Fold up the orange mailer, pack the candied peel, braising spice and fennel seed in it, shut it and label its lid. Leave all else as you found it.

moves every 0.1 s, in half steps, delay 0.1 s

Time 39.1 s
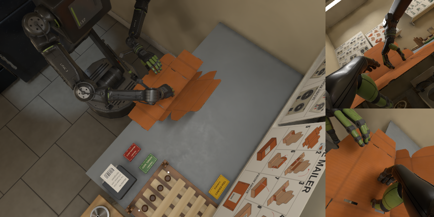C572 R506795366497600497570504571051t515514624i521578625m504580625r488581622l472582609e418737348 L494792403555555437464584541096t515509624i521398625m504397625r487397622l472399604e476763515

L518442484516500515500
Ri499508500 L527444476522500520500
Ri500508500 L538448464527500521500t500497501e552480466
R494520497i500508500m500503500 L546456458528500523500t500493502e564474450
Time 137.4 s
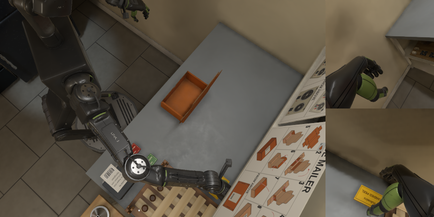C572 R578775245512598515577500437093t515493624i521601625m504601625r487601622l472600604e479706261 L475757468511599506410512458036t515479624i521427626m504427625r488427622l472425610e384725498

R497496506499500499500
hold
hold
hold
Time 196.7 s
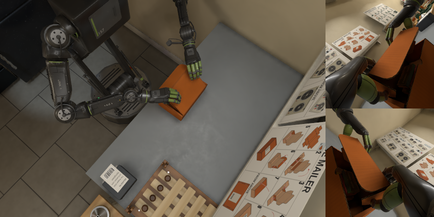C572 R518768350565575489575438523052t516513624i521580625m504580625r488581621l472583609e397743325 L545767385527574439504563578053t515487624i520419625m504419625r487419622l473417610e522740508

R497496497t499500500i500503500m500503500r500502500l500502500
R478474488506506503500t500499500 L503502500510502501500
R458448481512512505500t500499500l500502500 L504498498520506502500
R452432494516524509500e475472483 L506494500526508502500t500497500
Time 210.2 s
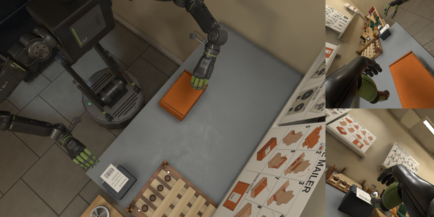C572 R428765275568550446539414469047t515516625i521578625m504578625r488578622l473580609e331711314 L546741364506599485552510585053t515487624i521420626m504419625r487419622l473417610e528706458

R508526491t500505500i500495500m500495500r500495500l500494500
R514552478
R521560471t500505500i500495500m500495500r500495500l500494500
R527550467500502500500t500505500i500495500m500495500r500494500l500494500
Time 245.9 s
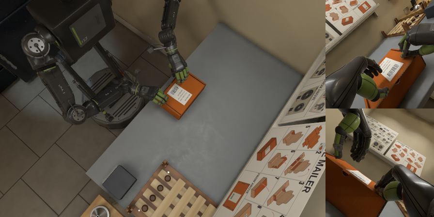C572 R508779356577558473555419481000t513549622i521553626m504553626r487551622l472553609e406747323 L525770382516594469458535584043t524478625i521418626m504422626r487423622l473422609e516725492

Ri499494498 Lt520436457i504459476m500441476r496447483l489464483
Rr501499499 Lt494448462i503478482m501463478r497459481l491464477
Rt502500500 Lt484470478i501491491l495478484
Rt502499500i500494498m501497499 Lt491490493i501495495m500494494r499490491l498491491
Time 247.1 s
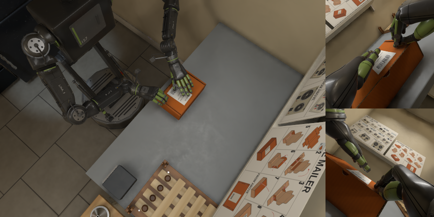C572 R508779356577558472555418481000t513550622i522553626m504554626r488551621l472553609e406747323 L528787377516594470458534584030t557396574i527356597m504346601r482355597l460377585e513734487

Rt503498501r501499500 L504540496t499500500m500501501
L501538499m500501501r500501501
Li500501502r500503503
L495526506i499503504m500503504
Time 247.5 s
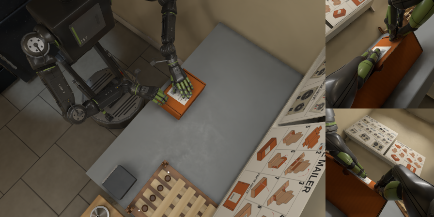C572 R508779356577558472554418481000t513550622i521553626m504554626r488552622l472553609e406747323 L529792376519592466459539582033t556396574i527354593m504343598r482352594l460377585e511739487

L481524515510500507500t499500500i499504505m500504504r500504505
L469524526i500505506m500504505r500504505e501490511
L461524532t499500501i501506506
L459524533t500500501i501506507m502505505r501505506l501502502
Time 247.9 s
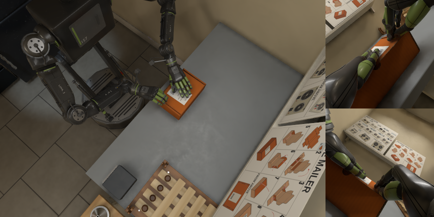C572 R508779356577558473555418481000t513550622i521553626m504554626r488552622l472553609e406747323 L526793378519592465459540582033t554396574i526353593m503342597r481352593l460376584e509740489

L459524533m502506506r501506507
L461524532i502505506m503505505r502506507l501502503
L459524530t502501501i502507507m504505505r502506508
L458524529t503501501i502508508m504505504r503507508
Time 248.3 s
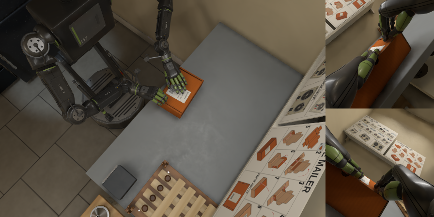C572 R508779356577558473555418481000t513550622i521553626m504554626r488552622l472553609e405747323 L519793384519592465458540581032t554395574i526354594m502343598r481352594l460377584e506740495

L459524530i502507507m504504503r503508509
L459524528t503502501i501508509m503503502r503509509
L461524522i501509510m502503502r503509510
L462524509t500499500i501510511m501504504
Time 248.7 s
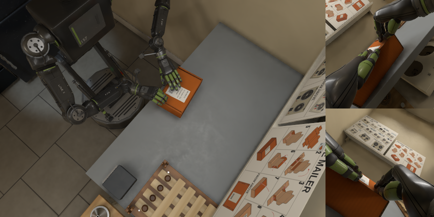C572 R508779356577558473555418481000t513550622i521553626m504554626r488552622l472553609e405747323 L513793388519592465458540582033t556396575i526354593m506343597r482352594l460376585e504739498

L463524491m500505505
L473524479i503508509r503510511
L493524475512504508500t501500500i504508509m501505506r504510511l501502502e518506465
L511522473t501500500i505508509m501505506r505511512
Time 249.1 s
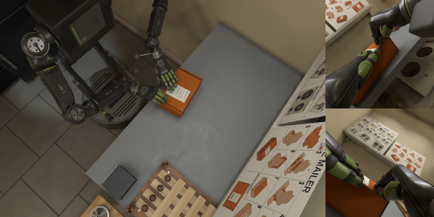C572 R508779356577558472555418481000t512550622i521553626m504554626r488552622l472553609e405747323 L508793387520591464457541581031t556396575i524355594m505345597r480353595l460377585e502743497

L523524472i504509510m501505507r505511512
R501514496 L530524473t498499500m500505507r503511511
L534524474
L538526475i499508509m499506507
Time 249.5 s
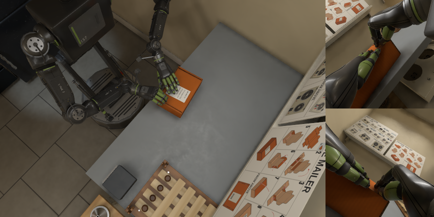C572 R508779356577558472554418481000t513550622i521553626m504554626r488552622l472553609e406747323 L511793381520591463459542581030t556396574i530357597m506346600r485355597l461378586e504744493

L538526475t501501500r499510510
L540528477i498507508m498506507l499500500
L540528477t500500499i497509509
L541528478516496509500t500499500i496510509m497506507r497510510l499500499
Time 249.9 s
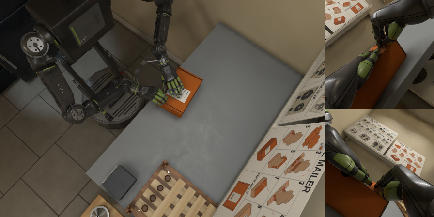C572 R508779356577558472554418481000t513550622i521553626m504554626r488552622l472553609e406747323 L518792376520591462461542582030t556397574i532357598m506346601r487355598l461378586e507744488

L541528478l500499499
L536528484i496507506r496509509
Lt499500500i495506506m497505506r495508508
Li494507507r495508508
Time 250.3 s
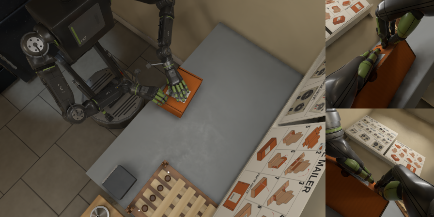C572 R508779356577558472554418481000t513550622i521553626m504554626r488552622l472553609e406747323 L524792371520590462462543582029t557397574i532359598m505347602r486356599l460377585e509743483

Lt499499500r494508508
Li493507507m498505506r494508508
Lt501500500i493507507m498505505r494508508
Lt500500501i492507507m499504504r494508508
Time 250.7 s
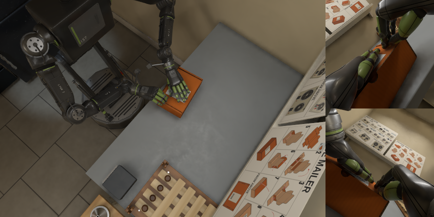C572 R508779356577558472554418481000t513550622i521553626m504554626r488552622l472553609e406747323 L524792370520590462462543582029t555396574i530358598m504346602r484356598l460377585e509743483

R501516496 L509516505t500501500i492507507m499504505
R503518497 L503496506t501500500i491507507m500506506
R503520497 L490484523t501500500m500505505r495508507
L467486554t500499500m501504504r497507506e508468539
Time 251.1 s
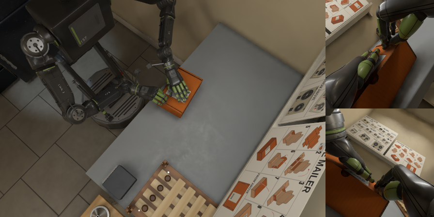C572 R508779356577558472554418481000t513550621i521553626m504554626r488552622l472553609e406747323 L523791371519592464461540583028t556396574i525360600m503347603r481357600l460377585e510742483

Rt503498501 L444492574i498503503r499505504
L429500570t499500500i501501502m501498498r499504503
L429510557i502499500m501496496r500503502
L441520541i502495495m501496495r503501501
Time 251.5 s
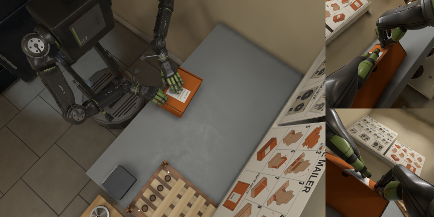C572 R508779356577558472554418481000t513550621i521553626m504555626r488552622l472553609e406747323 L513789383517593468459536583024t555396574i520364604m504351607r477363605l460377585e508738493

L460532526i503494494m500498497r504500500
L477544514504500504500r505500500
L488542508i503499498r503502502
L492534506i504502502m501502502r504503504
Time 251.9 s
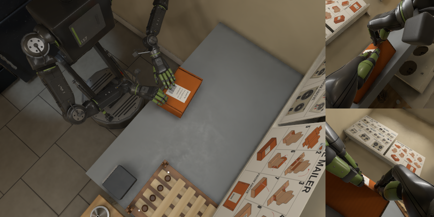C572 R508779356577558472554418481000t513550621i521553626m504555626r488552622l472553609e406747323 L505793389518593467458538583032t556396574i522355595m504344598r477354595l460377585e504740498

L497526503m501503504r505507509
L506522497i505503504m501504506r505507510
L514520491i505506507r506508511
L519520488i506506508m500506508r507509511l500503503
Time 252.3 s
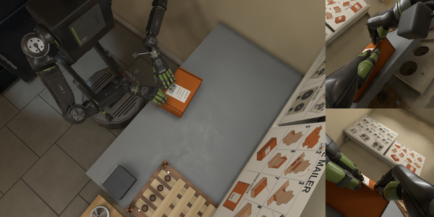C572 R508779356577557472554418481000t513550621i521553626m504555626r488552622l472553609e406747323 L505794389519592465458540582034t556396574i524352591m505341595r478351592l460375583e502742498

L523520486i504507508m499507509r505507509l500503503e520490478
L525522487i502505507m499507509r504508509l499503504e523488478
L525522487i501506507m498508510r502508510
L526522489i499506507
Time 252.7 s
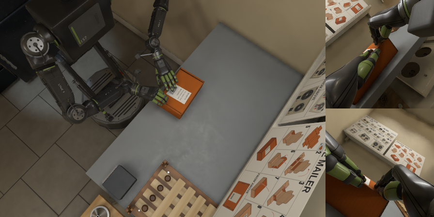C572 R508779356577557472554418481000t512550621i521553626m504555627r488552622l472553609e406747323 L509793386520591464460541582033t556396574i530354594m506343597r485352594l460376584e504741496

L522524493i498507508m497508509r500508509
Lm497508509r499510510
L510512501r498509509
L510488501i497506507m497509509r498508508
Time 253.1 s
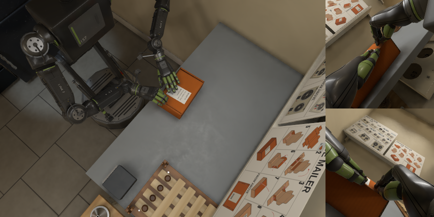C572 R508779356577557472554418481000t512551621i521553626m504555627r488552622l472553609e406747323 L511793384520591463461542582031t556396574i531356595m506345600r487354596l460378586e505741495

L509480502i496506506m496508509r497509508l500499498
L509488502i496504504m497507507r496506506
L503498503i496503502r496505504
Li498498497m498506505r496503503
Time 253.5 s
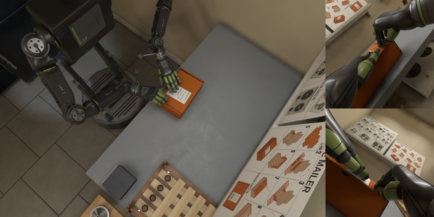C572 R508779356577557472554418481000t512550621i521553626m504555627r488552622l472553609e406747323 L512789384517593467459537583025t556396574i528362602m504351607r485361603l460378586e508738495

Li499498498m498504503
R499502499t503495501i499496498m500497498r500501500l500502500 L503488503i501496496m498503502r498502501
R497472500t503485503i500506501m500506500r499507501l499509501 L506458505i501497497m499502501r498501501
R488444495t502475503i500515500m500518501r500518500l499517501e495474476 L510434522i501497497m499499499r499496496
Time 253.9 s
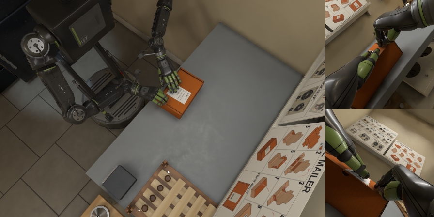C572 R508779356576559472555419481000t512548622i521552626m504554626r488553622l472554609e405746322 L512787385516594469458535584025t556396574i526359599m502354609r481363605l460377585e509735495

R471424487t503477502i501520501m500514500l500517500e484464464 L514426553m501495495r501493494
R455422484t501484500i500515499m500511498r501509499l501512499e471464460 L518426576500498500500m502494494r502494494
R449424481t500493500i500508498m500504498r500506500l501507499e463466461 L518426581m502495495
R449424479m500503500e461462462 L520428580
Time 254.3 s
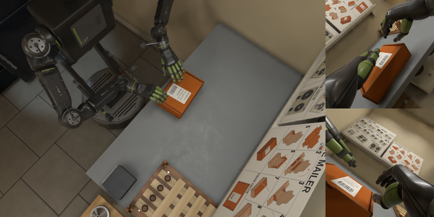C572 R504766354576559472556419480031t515524624i522569627m504570626r488569622l472572610e402741316 L516774395516594469458535584028t556396574i527357597m503349604r482356599l460377585e510722504

R451426477e459462465 L523430580
R461444484e469470475 L517446561
R480472493 L506474529
R494494497 L500494506
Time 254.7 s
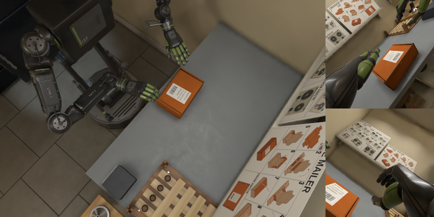C572 R494751349576559472556419480036t515521624i521572625m504573626r488573622l473575609e394733309 L520760411517594469458535584030t556396574i527357597m504346602r483355598l460377585e503698518

hold
hold
hold
hold
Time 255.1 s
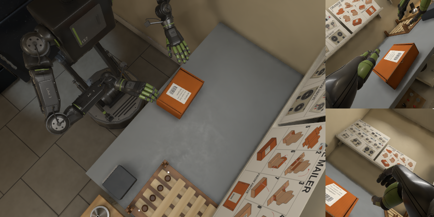C572 R494751349576559472556419480036t515521624i521572625m504573626r488573622l473575609e393733308 L520760411516594469458535584030t556396574i527357597m504346602r483355598l460377585e503697518

hold
hold
hold
hold
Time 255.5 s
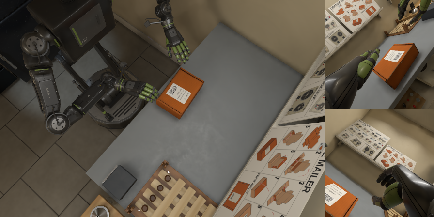C572 R493751349576559472556419480036t515521624i521572625m504573626r488573622l473575609e393733309 L520760411516594470458535584030t556396574i527357597m504346602r483355598l460377585e503697518

hold
hold
hold
hold
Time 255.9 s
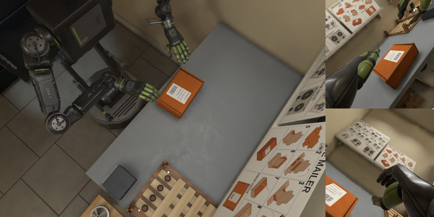C572 R493751349576559472556419480036t515521624i521572625m504573626r488573622l473575609e393733309 L520760411516594469458535584030t556396574i527357597m504346602r483355598l460377585e503697518

done
